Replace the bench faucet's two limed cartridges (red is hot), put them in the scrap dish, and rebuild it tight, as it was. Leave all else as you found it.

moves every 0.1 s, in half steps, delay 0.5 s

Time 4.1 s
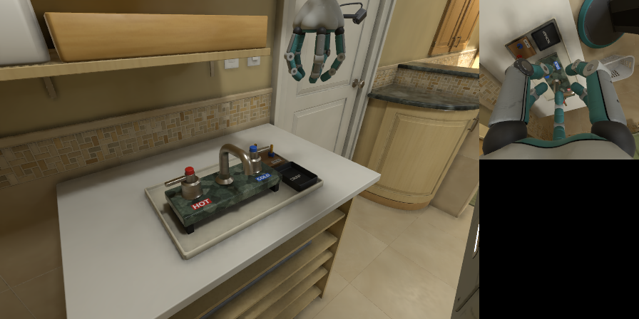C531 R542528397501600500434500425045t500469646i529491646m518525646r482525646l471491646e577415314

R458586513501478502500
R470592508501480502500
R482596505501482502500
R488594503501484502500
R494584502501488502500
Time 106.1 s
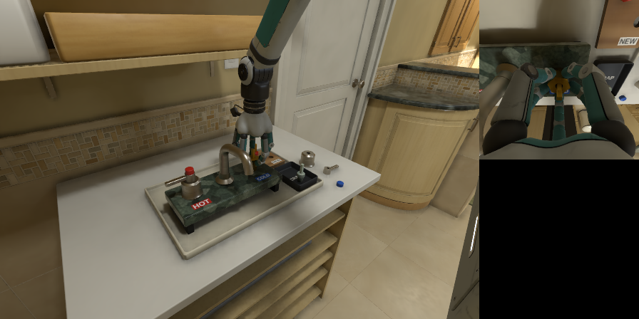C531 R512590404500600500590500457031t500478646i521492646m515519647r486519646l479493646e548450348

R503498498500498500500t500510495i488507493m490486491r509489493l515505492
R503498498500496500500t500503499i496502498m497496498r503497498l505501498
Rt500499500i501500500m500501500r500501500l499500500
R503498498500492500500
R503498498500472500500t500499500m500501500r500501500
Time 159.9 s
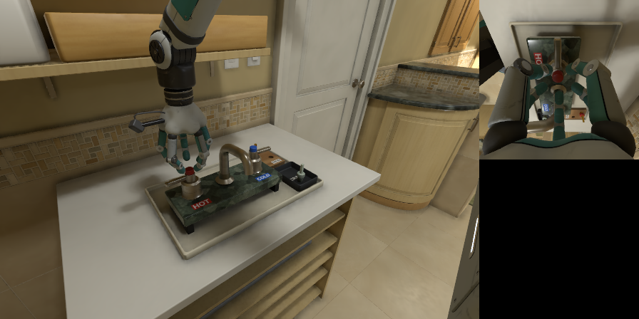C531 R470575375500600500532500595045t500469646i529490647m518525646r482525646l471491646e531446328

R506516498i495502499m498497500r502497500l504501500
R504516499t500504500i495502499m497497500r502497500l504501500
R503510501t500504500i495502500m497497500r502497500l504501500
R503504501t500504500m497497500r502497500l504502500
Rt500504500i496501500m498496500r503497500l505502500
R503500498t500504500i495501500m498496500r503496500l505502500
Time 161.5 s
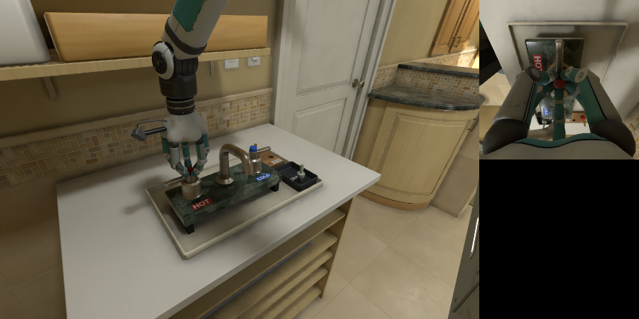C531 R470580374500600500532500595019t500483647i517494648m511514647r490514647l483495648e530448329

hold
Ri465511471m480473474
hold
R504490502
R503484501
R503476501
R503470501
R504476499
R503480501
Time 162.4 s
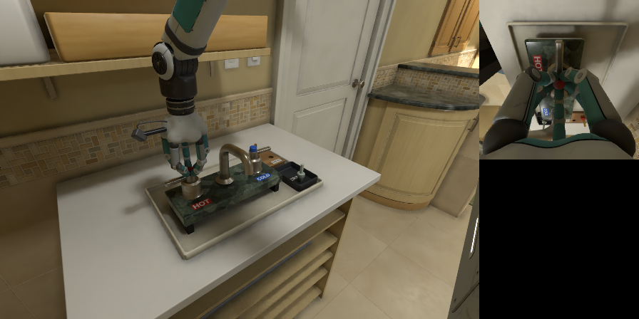C531 R470580374500600500532500595015t500485645i514495646m509513645r491513646l485495646e530448329

R503480501
R503482501
hold
hold
hold
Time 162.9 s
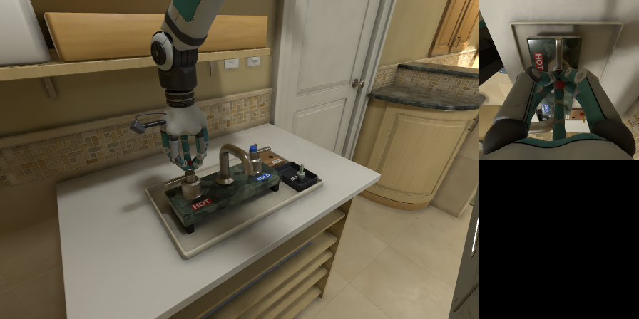C531 R471575375500600500532500595015t500485645i514495646m509513645r491513646l485495646e532445328

hold
R503480493t500521486i468510474m481475477r518474476l532510475
R502464484t500516491i475508483m486481485r514480484l525508483
R500460454t500512493i480507487m489485489r511484488l520506487
R499470423t500509495i483505490m491488492r509487491l517505490
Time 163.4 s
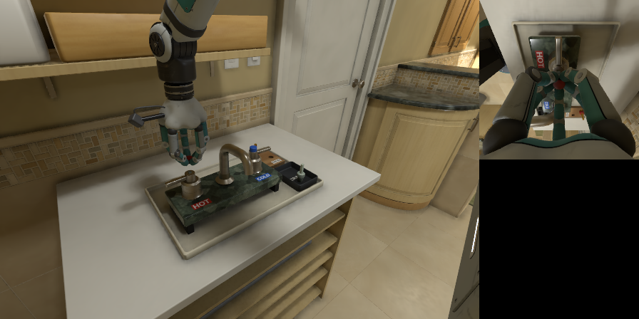C531 R470572375500600500532500595015t500485645i514495646m509513645r491513646l485495646e533444327

R496498404t500508496i486505492m493490494r507489493l514504492
R495528402t500506497i488504493m494492495r506491494l512504494
R496554411t500506497i489503494m495493496r505492495l511504495
R497570420t500505497i490503494m495494496r504493496l510503495
R499580426i491503495m496495496l509503495
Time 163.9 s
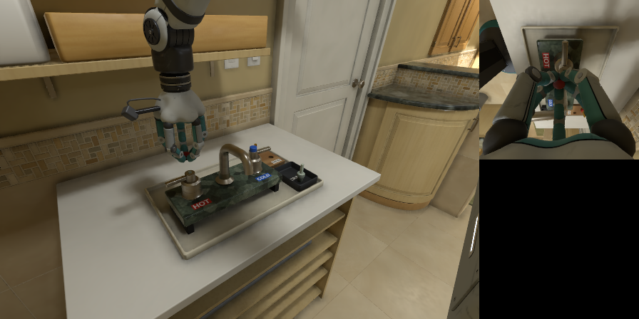C531 R470566368500600500532500595016t500484646i515495647m509513646r490513646l485495646e534439324

R499584431t500504498m496495497r504494497
R497584435i492502496m497495497l508503496
R495584436
R495584443
R498582451m497496497
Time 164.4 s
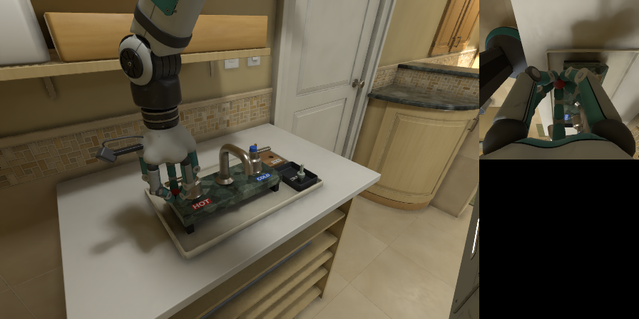C531 R468578344501600500532499595017t500483646i515495647m510513646r490514646l484494647e530438315

R498572465t500504498
R498558479m497496498r503495497
R501540490
R502526496
Ri493502497
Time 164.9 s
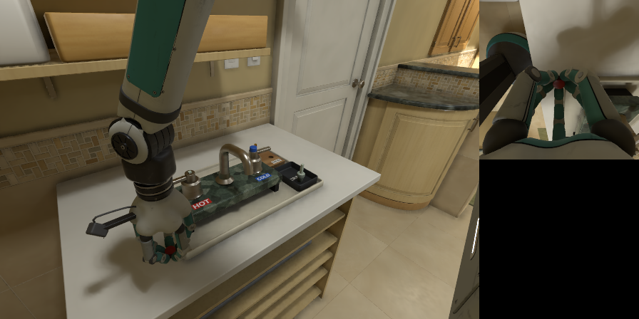C531 R467601328501600500532499595018t500483646i515495647m510513646r490514646l484495647e518450310

R504502499
hold
hold
R503498501
hold
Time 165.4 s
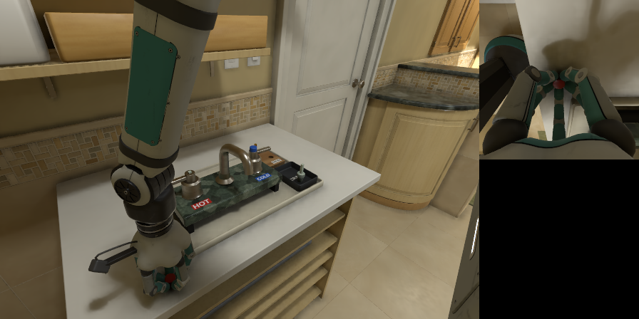C531 R466614323500600500532500595018t500483646i515495647m510514646r489514646l484495647e512460309

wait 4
Ri492502496r504495497
hold
Rt500502499i494502497m497497498r503497498l506502497
R503500501t500501499i498501499m499499499r501499499l502501499
R503502501500498500500t500499500i501500500m500501500r499500500l499500500
Rm501501500r499500500
R503500501500498500500t500499500i501499500r499500500l499500500
Rt500499500i502499500m501501500r499501500l498499500
R503496501t500496500i504498500m502503500r498503500l496499500
R504480499t500493500i510497500m504505500r496506500l490497500
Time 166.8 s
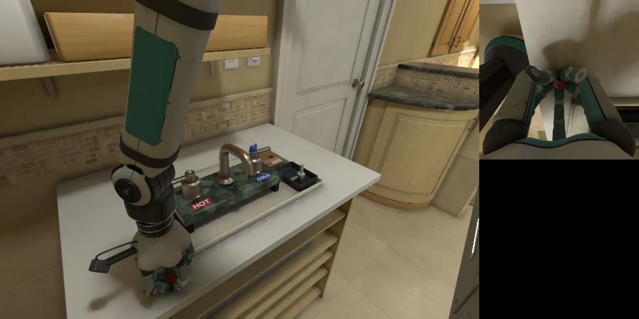C531 R466614324500600500531500595019t500483646i516495647m510514646r489515647l484495647e512461309

R503456505500502500500t500490500i512496500m506508500r494508500l488496500
R506426520t500489500i512496500m507509500r494509500l489496500
R508408540m505507500l493498500
R511408560i504499500
R513414573
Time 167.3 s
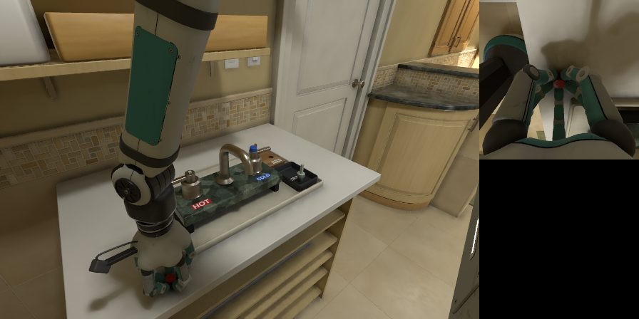C531 R466613324500600500530500595025t500480646i518494647m512516646r488517647l481494647e512461309

R513420580
R511422584
R512426586
R511430591500502500500
R510444597
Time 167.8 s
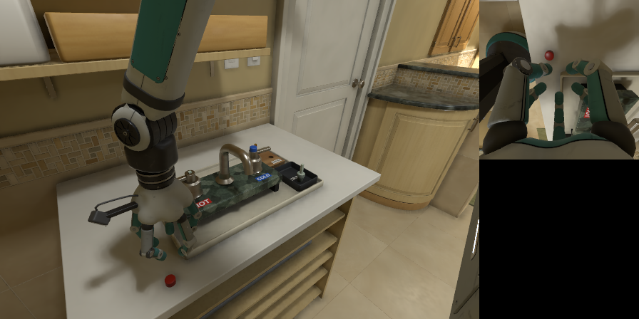C531 R468593333500600500531500595048t500468646i531490647m519526646r481526647l469490647e520448311

R506466599
R504502589
R504528570
R502536539
R501528516
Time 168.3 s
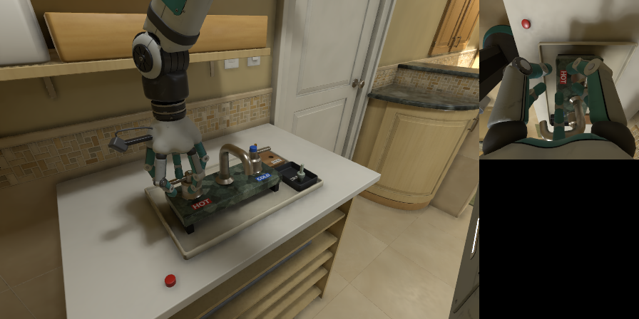C531 R470574357500600500532500595049t500468646i531490647m519526646r481526647l469490647e531439319

R504514502
hold
hold
hold
hold
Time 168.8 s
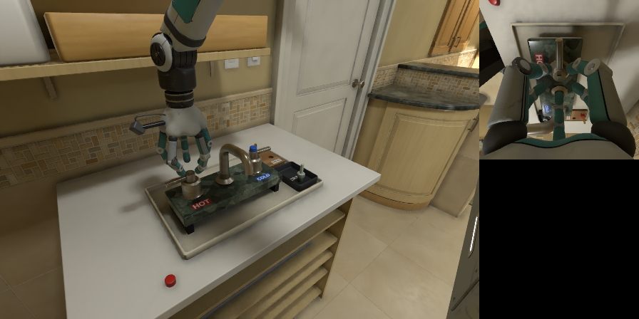C531 R470577375500600499532500595049t500468646i531490647m519526646r481526647l469490647e531446328

R502506499t500501500i498501500m499499500r501498500l502501500
R502516499t500504500i495502500m497496500r503496500l505501500
R503522501r503496500
R503520501t500504500i495501500r503496500l505501500
R504514499t500504501i495501500m497496500r503496500l505502500
R504508499t500504501i495501500m497496500r503496500l505502500
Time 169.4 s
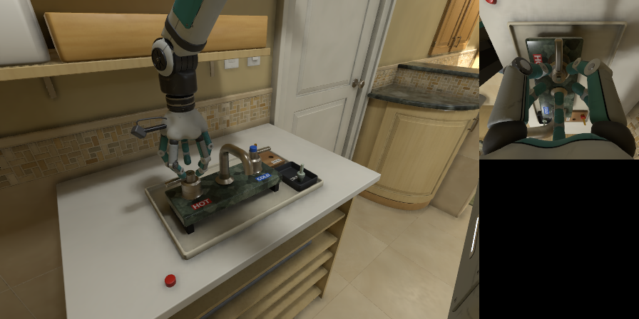C531 R470579375500600500532500595049t500468646i531490647m519526646r481526647l469490647e531447329

Rt500504500i495502500r503496500l505502500
Rt500506500i495502500m497496500r503496500l505502500
Rt500506500i495502500m497496500r503496500l505502500
Rt500500499i499500500m497496500r503495500l505502500
Rt500499499m497496500r503495500l506502500
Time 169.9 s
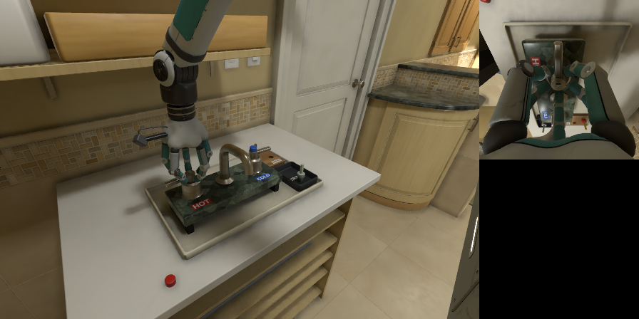C531 R470584375500600500532500595037t500473647i525492647m516522646r485521647l475492647e529450330

Rm497496500r501499499l504501499
Rm497496500r500500499l501500499
R502498499t500503499i494502497m497497498r504495497l506502497
Rt500509496i486504493m493491493r509488493l514505492
Rt500511495i483505491m491488491r511485491l518507490
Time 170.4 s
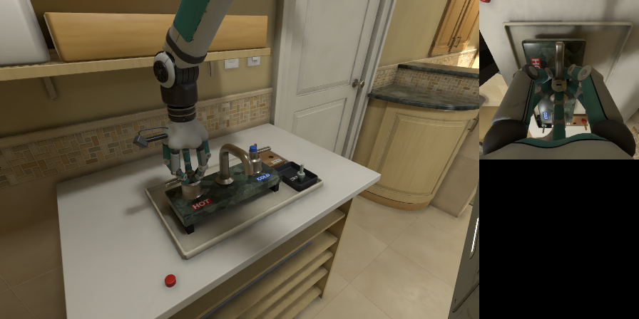C531 R470584375500600500532500595026t500477647i521494648m512516647r488516647l482494647e529450330

R502494499t500510495m491487491r510485491l518507490
R502478499m491487491
R501460497i484503492
R493442486i485503493m491488492r509487492l515507491
R484438470t500507497i486503493m491489492r508488492
R468456442500498500500i486502493l514507492
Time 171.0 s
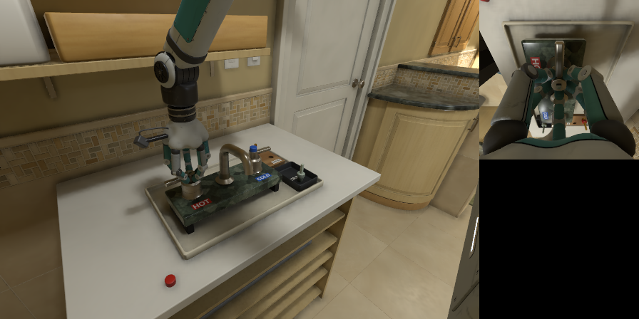C531 R471584375500600500532500595020t500479645i519495646m510514646r490514646l484494647e529450330

R459488421t500503499i490501496m494493495r505492496l509506495
R458524415t500504498i489502495m493492494r505491495l510507494
R461548420t500506497i488502494r506491494l512507493
R465564427498498501500i487503493m492490493r507489493l513508491
R467570433r507490494l513508492
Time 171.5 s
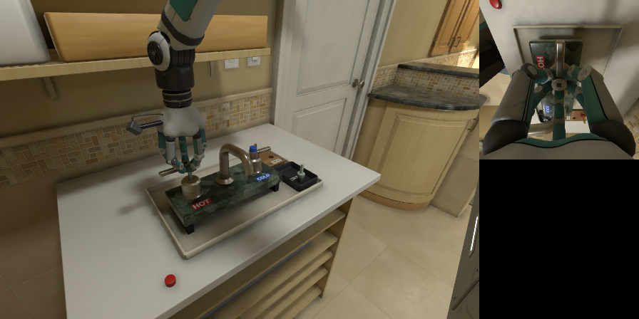C531 R469574372500600500532500595020t500480645i519495646m510513646r491513646l484494647e531444326

R472578437i487502494m492491493
R476582439501498502500
R480582448
R484578458
R491568472
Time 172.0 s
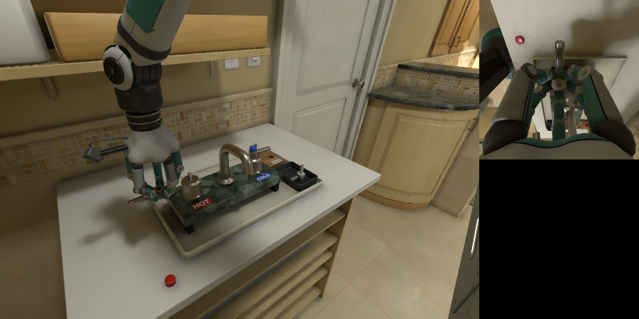C531 R458581351501600500531500595020t500479646i520494646m510513646r491513646l484494647e523448318

R497556485
R501540494
R502524499t500505498i489501495m493492495r505491495l510508494
R503510501t500506497i488502494m492492494l511508493
Ri487502494m492491493r506490494l512509492
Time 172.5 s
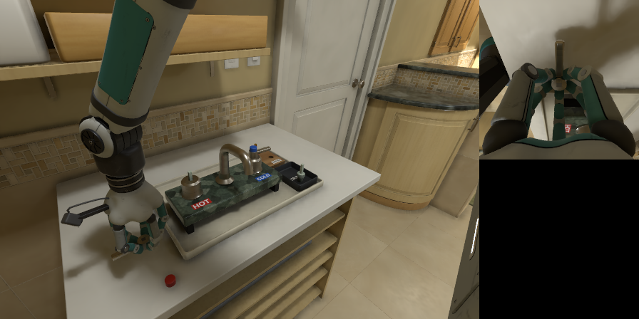C531 R451603336501600500530499596020t500479646i520494647m510513646r491513646l484494647e512462313

hold
hold
R503500501500498500500t500503499i493501497m496495497r503495497l506504497
Rt500499500i499500500m500500501r500499500l500500501
R503500501500498500500i501500500m500501500r500501500l499500500
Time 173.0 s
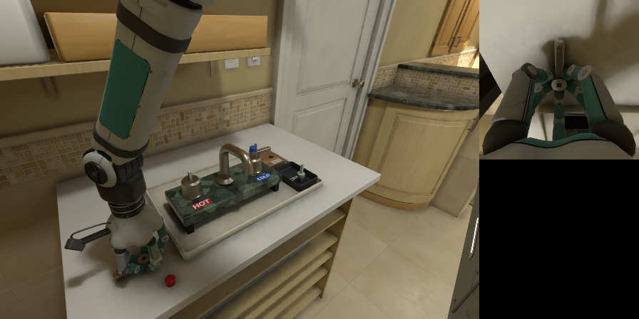C531 R450613334500600500530500596020t500479646i520494646m510514646r490513647l484494647e509470313

Rt500499500m500501500r500501500
Rt500499500i501499500m501501499r500501500l499500499
R504496499t500499500i501499500r499501500
R504480499t500495500i505498500m503504500r496504500l495499500
R504460502500502500500t500489500i509496499m506509500r492510499l488497499
R511434512t500487501i511495500m508511501r491512500l486496500
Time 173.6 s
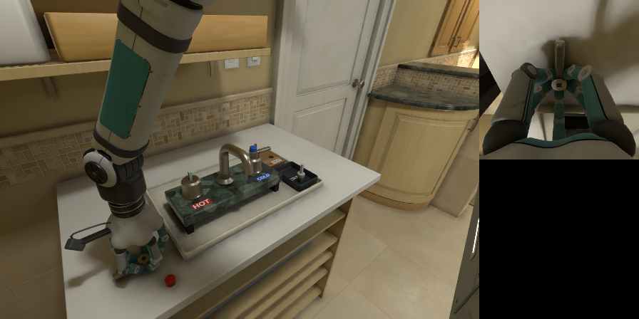C531 R450613334500600500528500596022t500478646i521495647m511515647r490514647l483494648e509470313

R518416524500500500500t500487501i511495500m508512501r491512500l486495500
R526408538500498500500t500489500i510496500m508511500r492511500l487496500
R532410551t500489500i510496500m507511500r493510500l488496500
R537416559500496500500t500493500m506508500
R539422565t500497500
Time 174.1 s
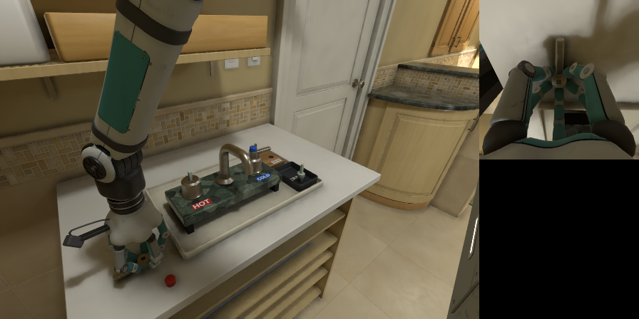C531 R450610334500600500529500596032t500473646i525493647m513518646r487518647l479493647e510467313

R542432573499496498500t500501500
R543442579499496498500t500501500i501500500r499501500
R543462586
R542484588500498500500
R536514575
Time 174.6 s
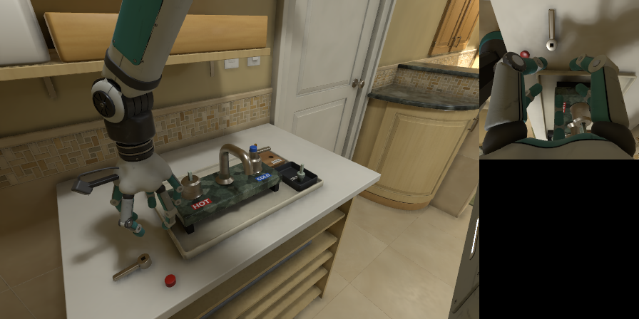C531 R457588345500600500527500596070t500455646i540487647m524534647r475534647l460487647e521450316

R527534554502498499500
R516538530
R507528510
R504514502
hold
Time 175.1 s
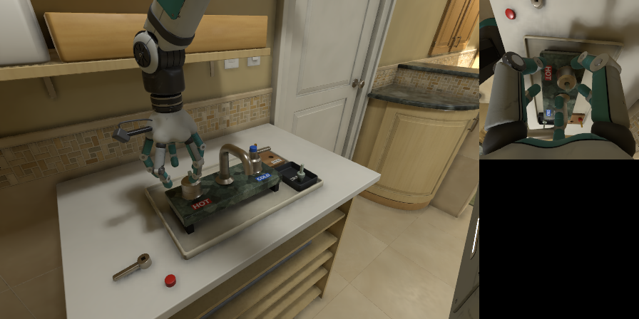C531 R467575367500600499524501597073t500455646i542486647m526536647r474536647l458486647e530444325

hold
hold
hold
R502510499t500503500i497501500m498497500r502497500l503501500
R502522499t500505500i495502500m497496500r503496500l505502500
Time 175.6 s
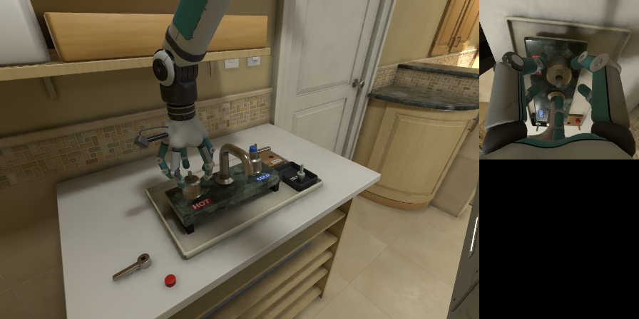C531 R470583375501600500524500597073t500455646i542486647m526536647r474536647l458486647e529450330

R503528498m497496500r503496500
R503526501t500505500i495502500m497496500r503496500l505502500
R503518501t500505500i495502500m497496500r503496500l505501500
R504510499t500505500i495501500m497496500r503496500l505501500
R503502501t500505500i495501500m497496500r503496500l505501500
Rt500505500i495501500m497496500r503496500l505502500
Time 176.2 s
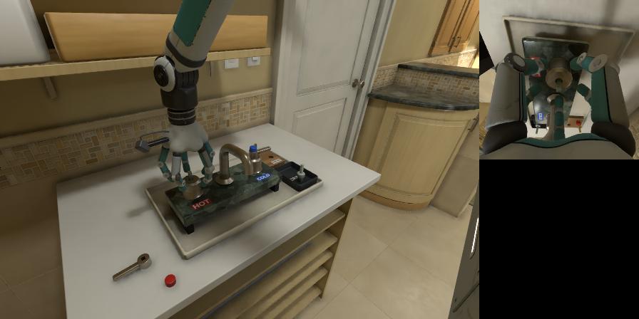C531 R470587375501600500524500597067t500459646i539487647m524533647r476533647l461487647e528451331

Rt500505500i495502500m497496500r503496500l505502500
Rt500505500i495502500m497496500r503496500l505502500
Rt500502500i495502500m497496500r503496500l505502500
Ri498501499m499498499r501498499l502501499
Rt500507497i491503496m494492496r506492496l510503496
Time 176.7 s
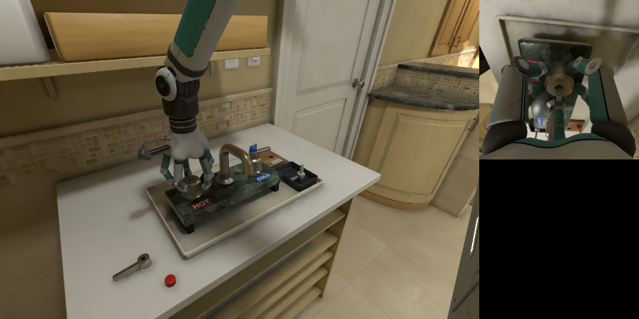C531 R470590375501600500524500597053t500466646i532489647m520528647r480528647l468489647e527454332

Rt500513494i483506491m489485491r510486491l517505491
Rt500516493i479507489m486482489r513482489l522507489
Rm487482490r513483490
Rm487483490
Rl521506490
R503494501t500513494i482506491m488485491r512485491l519505491
R503480501t500511495i484505493m489487493r510487493l517505492
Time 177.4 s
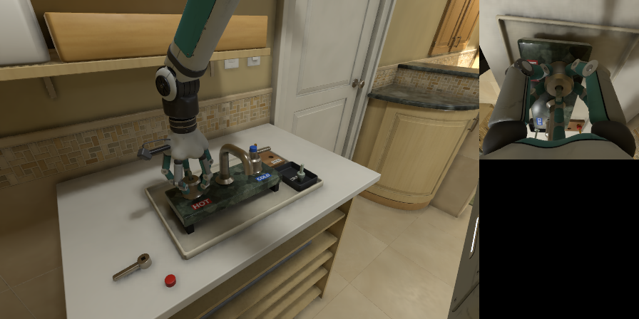C531 R470590375501600500524500597044t500470646i528491646m518525646r482524646l471491647e527454332

R503462498t500510496i486505494m490488494r509488494l515504493
R503436498t500509496i487504495m491489495r508489495l514504494
R503416498i488504495m492490495r508490495l513503494
R497412495t500508497l513503495
R488426486i489503495m492491495r507491495l512503495
R468452466498502501500r507491496
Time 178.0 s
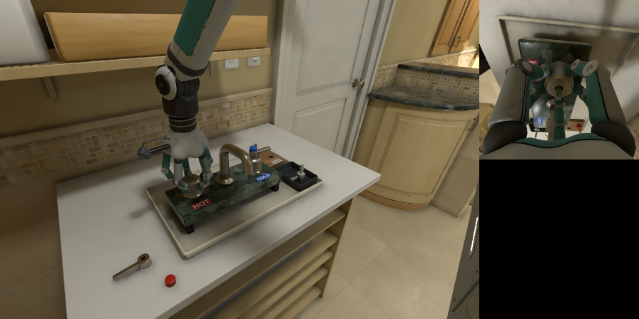C531 R470589375500600500524500597044t500470646i528491646m518524646r482524646l472491646e527453331

R448478448t500508497i489503496
R437514441500504500500m493491496
R436544444500504500500i490503496l511502496
R441564451500504500500m493492496r507492496
R447574456500506500500t500507497
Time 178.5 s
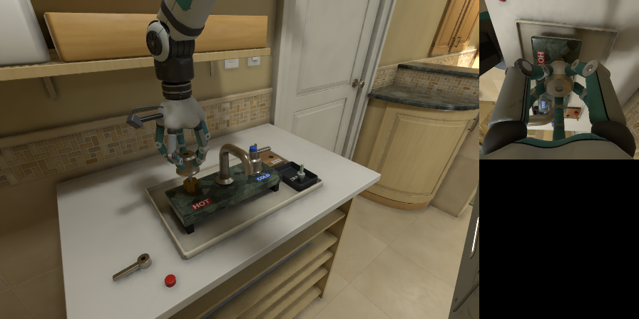C531 R469570373500600500524500597044t500470646i528491646m518524646r482524646l471491646e533442326

R454582464
R460584469499504503500
R466584475499504503500
R472580480
R482570488501502502500
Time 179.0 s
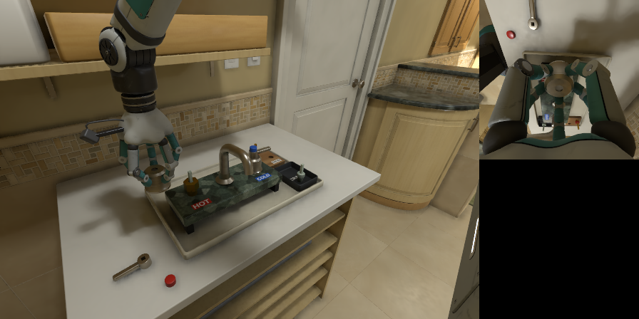C531 R453576359500600500527500596044t500470646i528491646m518525646r482524646l471491646e523450321

R491556494501502502500
R498538497
R502522499
R503508501
hold
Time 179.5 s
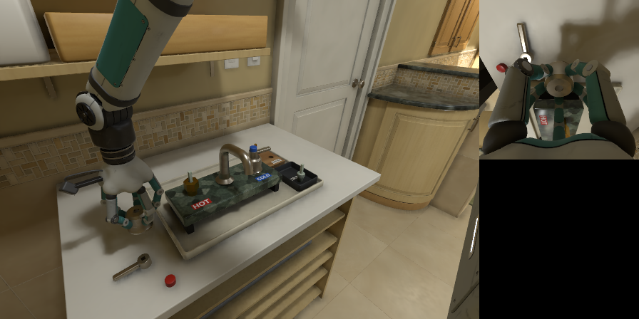C531 R442599351501600500530500595045t500470646i528491646m518525646r482524646l471491646e512469320

hold
Rt500504499i495501498m496496498r503496498l506501498
Rt500499500i499500500m500499500r500499500l501500500
R503498498500498500500i501500500m500501500r500501500l499500500
Rm500501500r500501500
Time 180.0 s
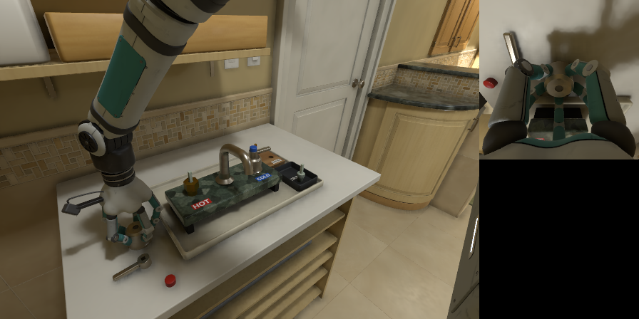C531 R440608351500600500531500595044t500470646i528491646m518525646r482524646l471491646e510477320

Rt500499500i501500500m500501500r500501500l499500500
R503496501m501501500r499501500l499499500
R503482501t500495500i505498500m503504500r497504500l495498500
R504464502500502500500t500494500i507498500m504505500r496505500l494498500
R508436504i506498500m503504500
R514416510498498501500
R527406518498494501500
R542410530500494500500
